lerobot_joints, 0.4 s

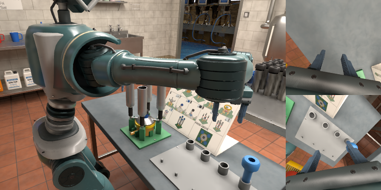R joints 104 68 -108 97 -85 84 -22, 452 -385 246, -1 0 -100, 77 -64 -1, 78. L joints 93 72 -117 116 80 -68 -82, 369 330 134, 0 0 -100, 79 -62 0, 46. Torso joints 433. Base. Camera -132 -722 601, 50 76 -40, 84 -55 1
{"right_j1.pos": 103.7, "right_j2.pos": 67.9, "right_j3.pos": -108.5, "right_j4.pos": 97.1, "right_j5.pos": -85.2, "right_j6.pos": 84.1, "right_j7.pos": -22.2, "right_grip.pos": 70, "left_j1.pos": 92.9, "left_j2.pos": 71.7, "left_j3.pos": -116.7, "left_j4.pos": 116.3, "left_j5.pos": 80.0, "left_j6.pos": -68.2, "left_j7.pos": -81.9, "left_grip.pos": 42, "t1.pos": 433.4, "forward.pos": 0.0, "left.pos": 0.0, "turn_left.pos": 0.0}

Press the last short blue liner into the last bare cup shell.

{"right_j1.pos": 98.6, "right_j2.pos": 70.0, "right_j3.pos": -112.0, "right_j4.pos": 83.3, "right_j5.pos": -85.5, "right_j6.pos": 76.6, "right_j7.pos": -38.1, "right_grip.pos": 70, "left_j1.pos": 92.8, "left_j2.pos": 71.6, "left_j3.pos": -116.7, "left_j4.pos": 116.3, "left_j5.pos": 79.9, "left_j6.pos": -68.1, "left_j7.pos": -81.9, "left_grip.pos": 42, "t1.pos": 433.6, "forward.pos": 0.0, "left.pos": 0.0, "turn_left.pos": 0.0}
